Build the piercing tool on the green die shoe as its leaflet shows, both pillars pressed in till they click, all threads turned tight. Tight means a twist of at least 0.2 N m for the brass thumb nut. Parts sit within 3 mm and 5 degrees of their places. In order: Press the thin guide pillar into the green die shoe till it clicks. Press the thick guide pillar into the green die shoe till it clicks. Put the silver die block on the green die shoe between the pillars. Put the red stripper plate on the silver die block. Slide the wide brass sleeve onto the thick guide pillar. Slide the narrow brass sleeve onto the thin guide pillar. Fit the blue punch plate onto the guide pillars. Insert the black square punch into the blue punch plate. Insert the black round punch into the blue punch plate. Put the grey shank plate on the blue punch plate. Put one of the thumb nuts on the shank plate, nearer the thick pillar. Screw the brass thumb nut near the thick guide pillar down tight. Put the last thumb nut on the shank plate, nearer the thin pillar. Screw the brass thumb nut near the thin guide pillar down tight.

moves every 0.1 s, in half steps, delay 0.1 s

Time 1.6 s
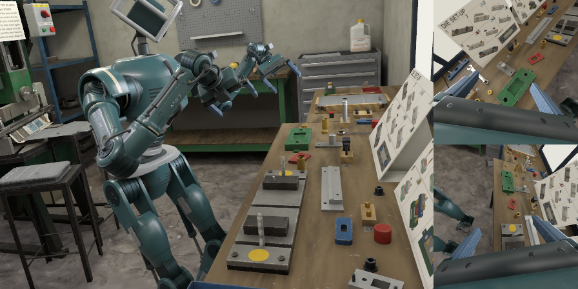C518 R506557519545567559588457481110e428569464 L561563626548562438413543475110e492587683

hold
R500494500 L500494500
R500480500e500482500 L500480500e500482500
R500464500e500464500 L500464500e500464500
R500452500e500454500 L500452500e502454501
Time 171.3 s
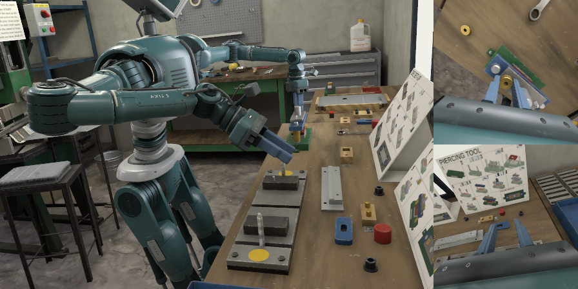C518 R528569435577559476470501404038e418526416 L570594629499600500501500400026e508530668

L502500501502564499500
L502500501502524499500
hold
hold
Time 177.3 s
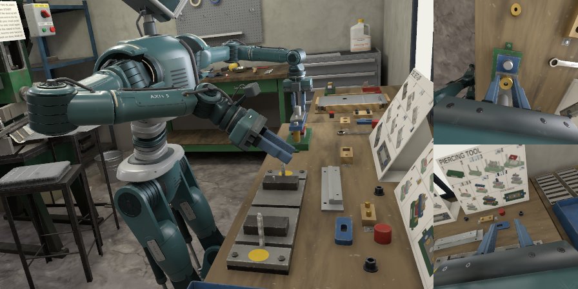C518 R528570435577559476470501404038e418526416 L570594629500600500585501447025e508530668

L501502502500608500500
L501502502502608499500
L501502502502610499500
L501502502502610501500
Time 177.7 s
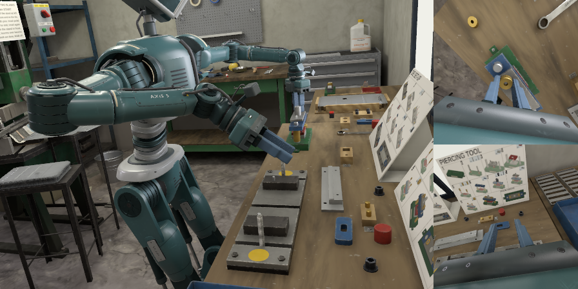C518 R528569435577559476470501404038e418526416 L570594629500600500521500402025e508530668

L501502502502608501500
L501502502502584499500
L501502502500542500500
hold
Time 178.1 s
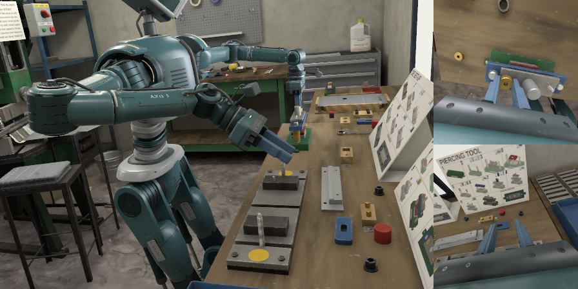C518 R528569435577559476470501404038e418526416 L570594629499600500464500407025e508531668

hold
L501502502500500500510
L501502502502500499509
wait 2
L500500500500500500500
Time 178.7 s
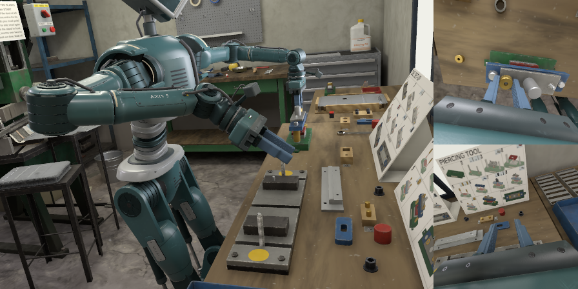C518 R528569435577559476470500404038e418526416 L570594629500600500463500407034e508531668

hold
L502498499500492500500
L502500499500456500500e504496499
L500500500500416500500
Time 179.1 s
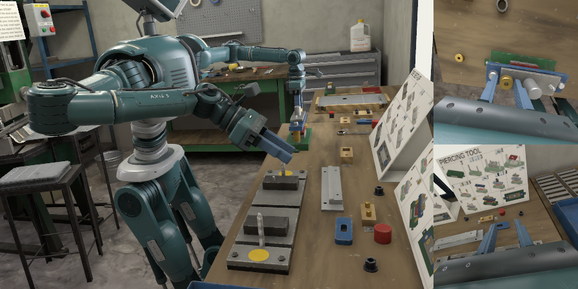C518 R528569435577559476470500404038e418526416 L570594629499600500476500403034e508530668

L500500500499396498500
L500500500500392500500
L500500500500392500500
L500500500500392500500
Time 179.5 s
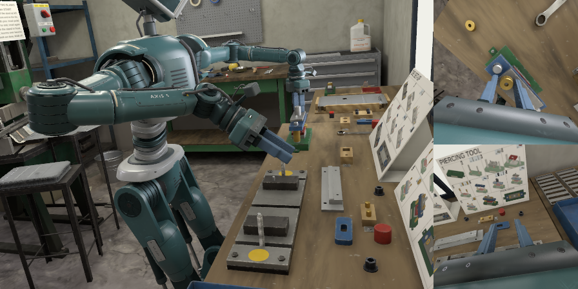C518 R528569435577559476470500404038e418526416 L570594629499600500551501414034e508531668

L500502500499392498500e501494502
L500500500499392498500
L500498500500392500500
L500500500500392500500
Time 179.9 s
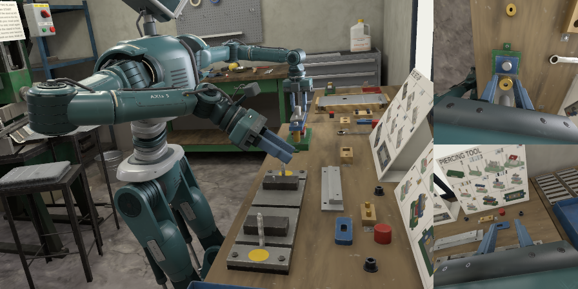C518 R528569435577559476470500404038e418527416 L570594629499600501597501476034e508530668

L500500500500392500500
L500500500500392500500
L500502500500392500500
L500500500499392498500
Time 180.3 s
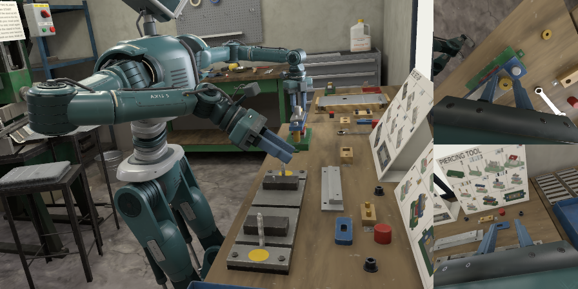C518 R528569435577559476470500404038e418527416 L570594629499600501585500553034e509531668

L500500500499392498500
L500500500499392498500e501492502
L500500500498392501500
L500498500498392501500
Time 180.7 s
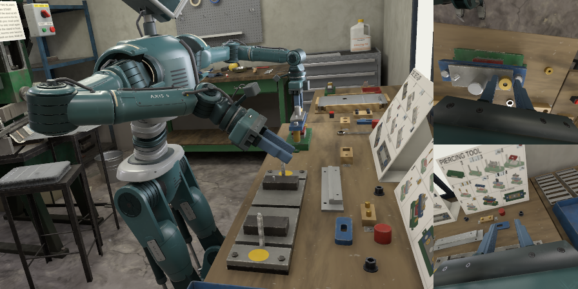C518 R528569435577559476470501405038e418526416 L570594629499600500522500598034e508530668

L498502501500390500500
L500500500499392498500
L500500500499392498500
L500500500500392500500
